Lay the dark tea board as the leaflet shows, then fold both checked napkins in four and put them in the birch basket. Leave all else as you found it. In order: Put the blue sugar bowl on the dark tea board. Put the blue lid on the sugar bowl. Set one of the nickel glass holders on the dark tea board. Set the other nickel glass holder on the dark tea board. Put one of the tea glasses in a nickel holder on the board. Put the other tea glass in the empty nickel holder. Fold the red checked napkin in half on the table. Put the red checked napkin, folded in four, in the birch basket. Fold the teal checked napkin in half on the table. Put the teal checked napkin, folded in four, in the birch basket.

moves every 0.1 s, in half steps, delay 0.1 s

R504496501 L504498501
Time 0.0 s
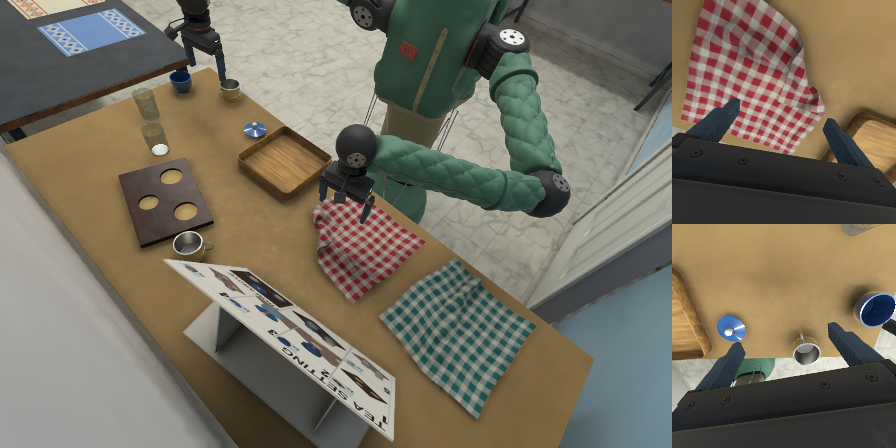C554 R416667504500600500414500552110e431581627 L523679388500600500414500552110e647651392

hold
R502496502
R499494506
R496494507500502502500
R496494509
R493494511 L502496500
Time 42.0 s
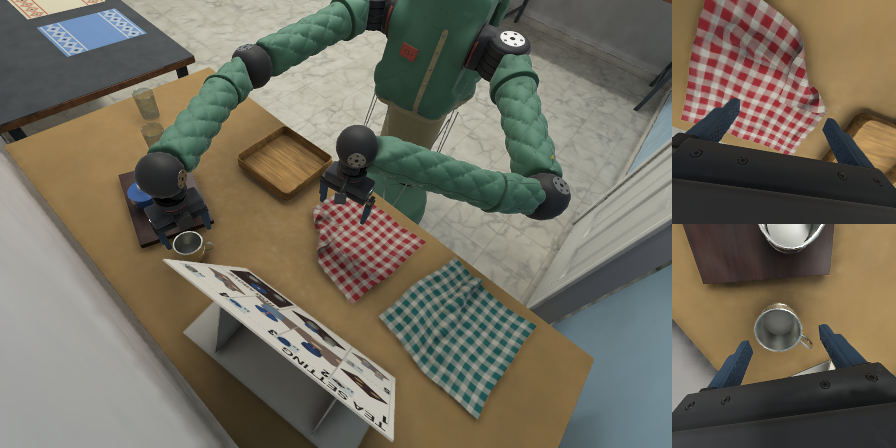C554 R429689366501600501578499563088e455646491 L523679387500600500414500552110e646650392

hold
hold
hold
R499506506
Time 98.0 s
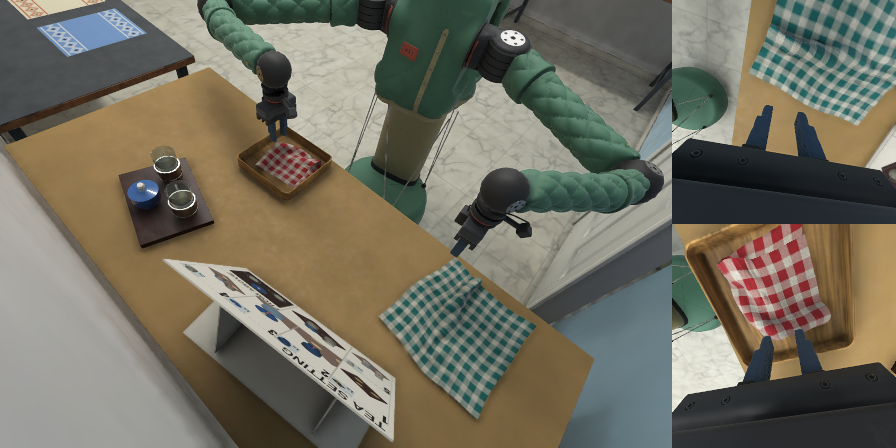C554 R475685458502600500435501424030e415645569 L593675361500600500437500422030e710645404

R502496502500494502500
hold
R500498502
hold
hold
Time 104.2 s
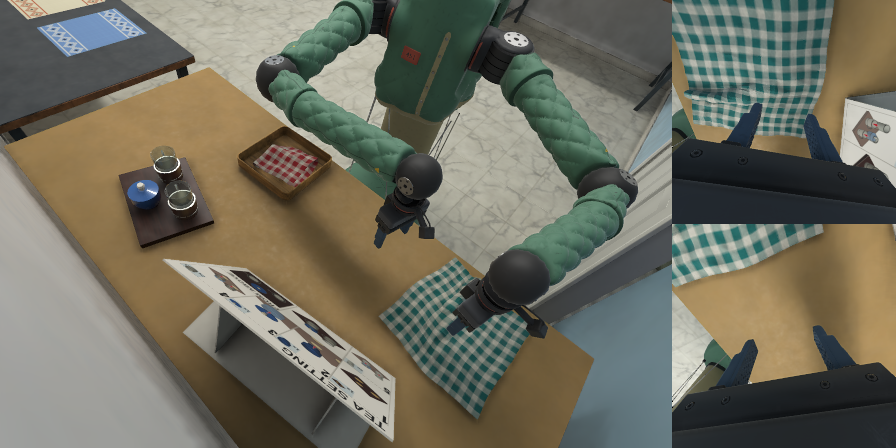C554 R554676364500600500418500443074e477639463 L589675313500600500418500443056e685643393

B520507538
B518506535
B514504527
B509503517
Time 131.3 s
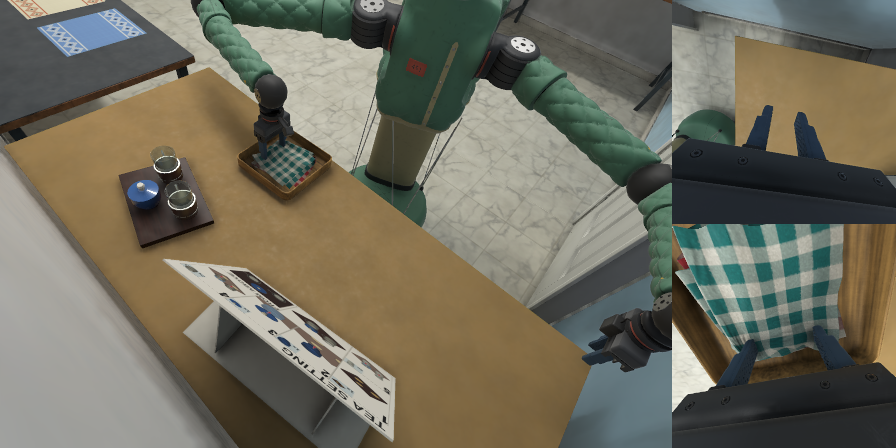C554 R470701461500600500438500421074e409645572 L654675300500600500428500430030e725645402

R515388516
R525390526
R535402537
R539412544
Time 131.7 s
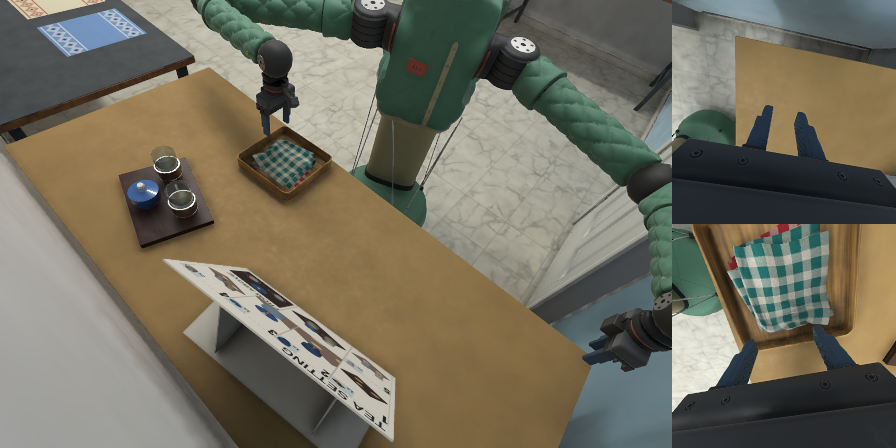C554 R475676466500600500439499421074e409639572 L654675301500600500428500430030e726645403

R534436539
R524460528
R513480515
hold
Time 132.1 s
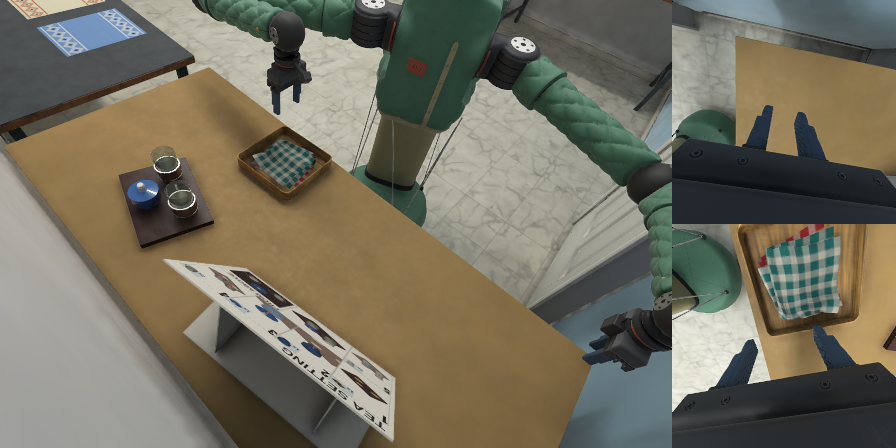C554 R481667472500600500439499421074e409638572 L654675301500600500428500430030e725645402

hold
hold
hold
hold
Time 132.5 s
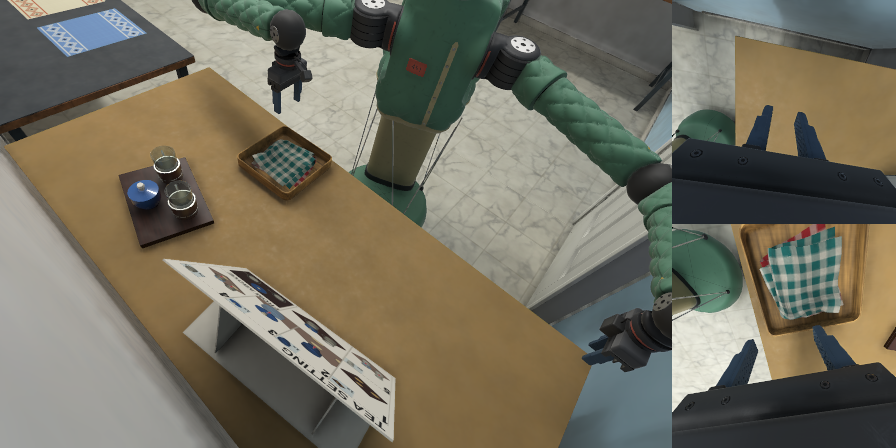C554 R481666472500600500438500421074e409637572 L654675300500600500428500430030e725645402

hold
hold
hold
hold
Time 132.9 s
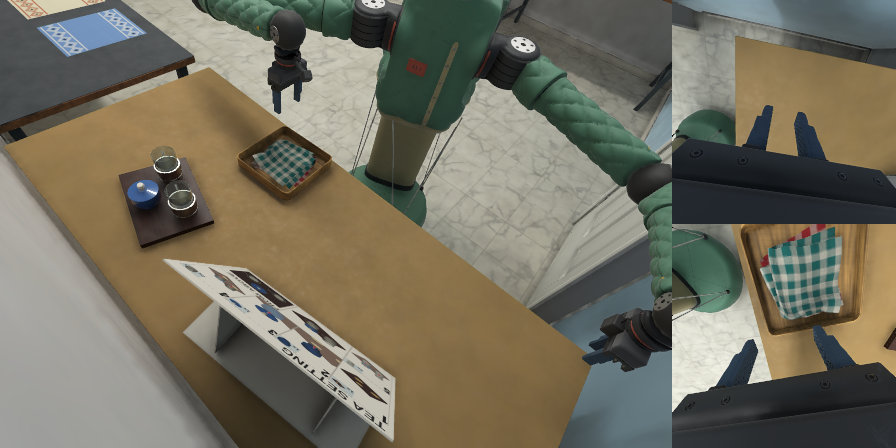C554 R481666472500600500438500421074e409637572 L654675300500600500428500430030e725645402

hold
hold
hold
hold
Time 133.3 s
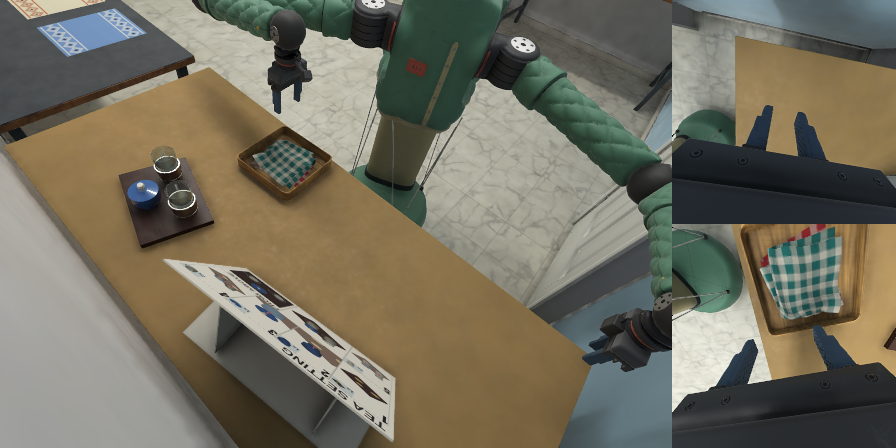C554 R481666472500600500438500421074e409637572 L654675300500600500428500430030e725645402

done
